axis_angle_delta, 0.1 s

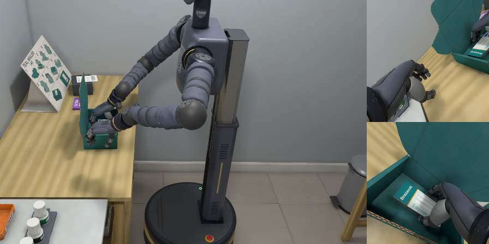R 479 -16 839, 0 0 -100, 100 4 0, 53, tips 16 9 124, 21 77 125, 4 77 125, -12 76 121, -28 90 109. L 451 280 964, 20 -7 -98, -92 33 -21, 39, tips 15 -20 125, 21 -74 125, 5 -74 125, -13 -75 122, -28 -76 109. Base. Camera 287 1528 1880, -11 -83 -54, -99 9 7

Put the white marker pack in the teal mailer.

right position: 0.0 0.0 -1.5; rotation: 0.66 -0.75 0.05 0.2; gripper: 3.8; thumb: -0.1 1.2 -0.1; index: 0.0 -0.7 -0.1; middle: -0.1 -0.3 -0.1; ring: 0.0 -0.2 0.0; little: 0.0 0.0 0.0
left position: 0.0 0.0 0.0; gripper: 3.9; thumb: 0.0 0.0 0.0; index: 0.0 0.0 0.0; middle: 0.0 -0.1 0.0; ring: 0.0 0.0 0.0; little: 0.0 -0.1 0.0
base: 0.0 0.0 0.0
